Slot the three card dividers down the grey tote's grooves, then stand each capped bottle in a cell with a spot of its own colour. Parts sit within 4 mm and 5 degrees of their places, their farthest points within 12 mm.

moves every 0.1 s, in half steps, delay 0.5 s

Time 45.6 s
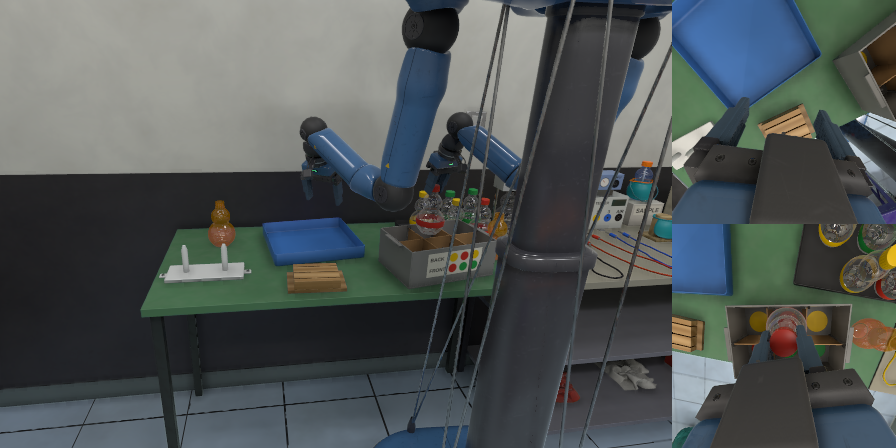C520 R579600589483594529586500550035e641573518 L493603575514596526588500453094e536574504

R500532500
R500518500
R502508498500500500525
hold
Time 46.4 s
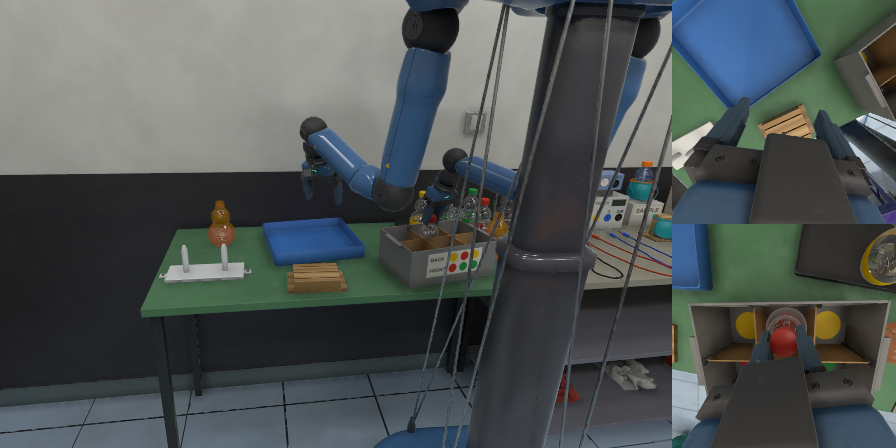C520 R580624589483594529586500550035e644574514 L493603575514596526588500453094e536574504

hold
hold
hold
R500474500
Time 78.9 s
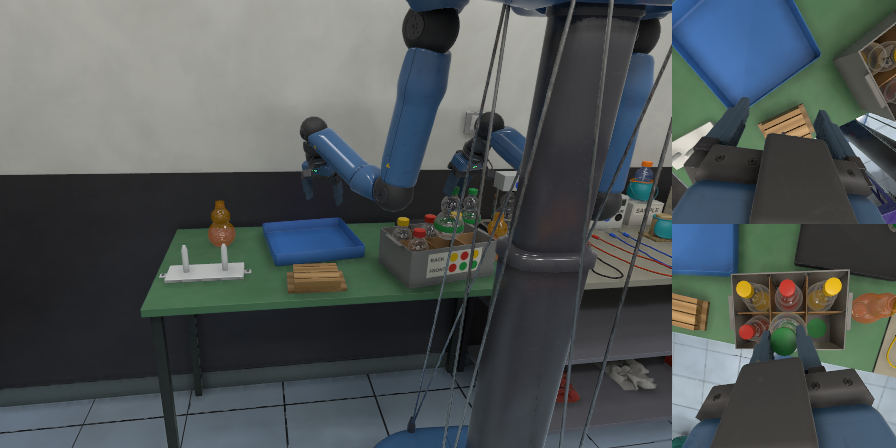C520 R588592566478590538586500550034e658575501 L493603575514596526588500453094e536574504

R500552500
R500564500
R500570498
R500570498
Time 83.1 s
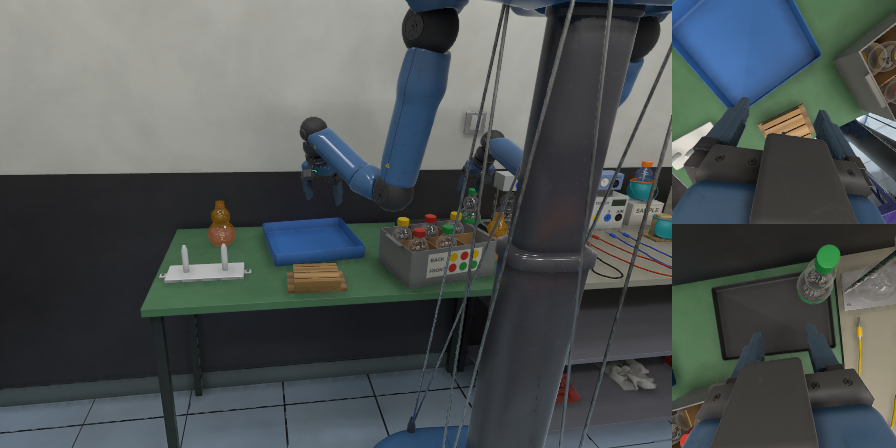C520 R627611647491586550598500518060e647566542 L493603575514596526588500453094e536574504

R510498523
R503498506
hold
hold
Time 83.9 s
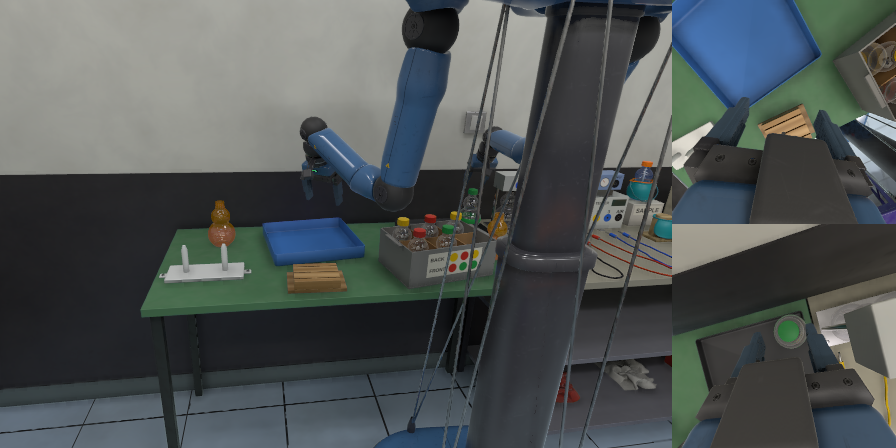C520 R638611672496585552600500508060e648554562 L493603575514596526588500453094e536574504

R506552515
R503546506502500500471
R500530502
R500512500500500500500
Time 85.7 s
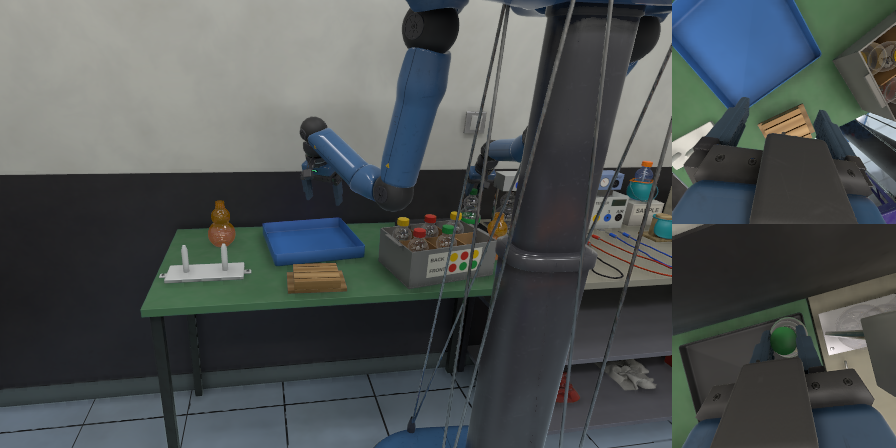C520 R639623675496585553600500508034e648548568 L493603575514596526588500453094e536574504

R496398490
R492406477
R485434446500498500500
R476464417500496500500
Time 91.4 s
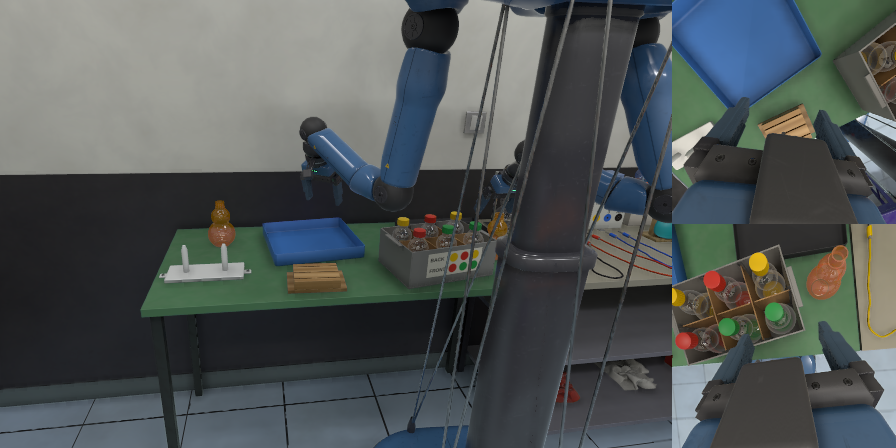C520 R622603559488585552597500523094e685564473 L493603575514596526588500453094e536574504

hold
hold
hold
hold
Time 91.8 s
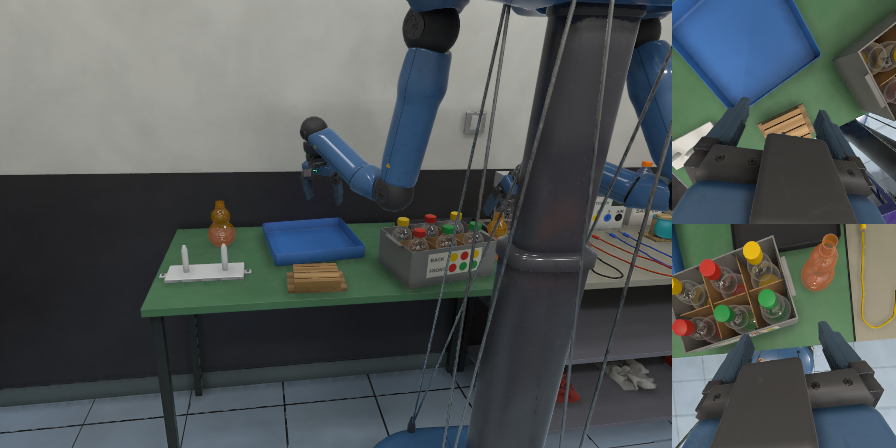C520 R624602556488585552597500523094e689562471 L493603575514596526588500453094e536574504

hold
hold
hold
hold
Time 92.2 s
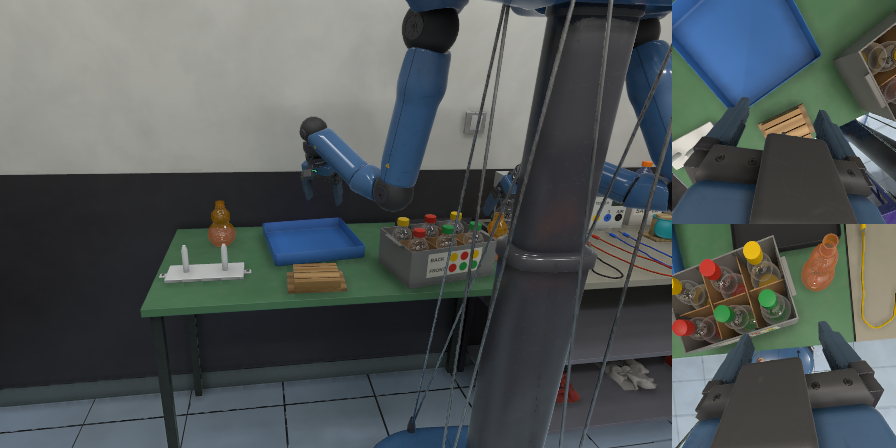C520 R624602556488585552597500523094e689562471 L493603575514596526588500453094e536574504

hold
hold
hold
hold
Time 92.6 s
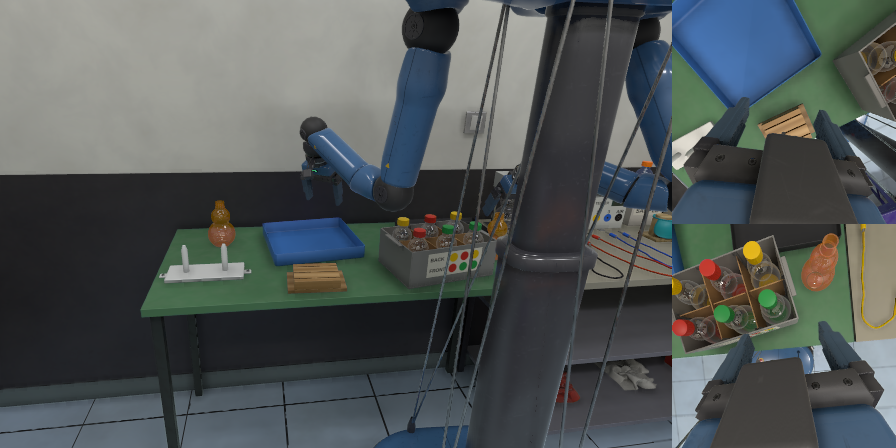C520 R624602556488585551597500523094e689562471 L493603575514596526588500453094e536574504

hold
hold
hold
hold
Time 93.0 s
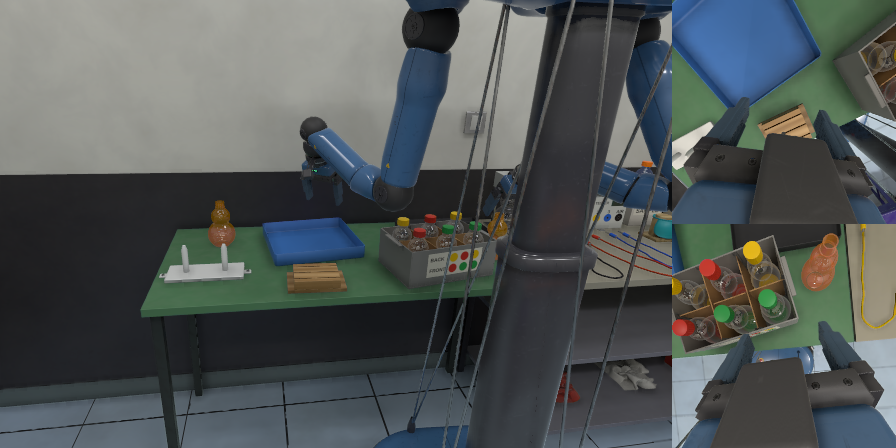C520 R624602556488585551597500523094e689562471 L493603575514596526588500453094e536574504

done
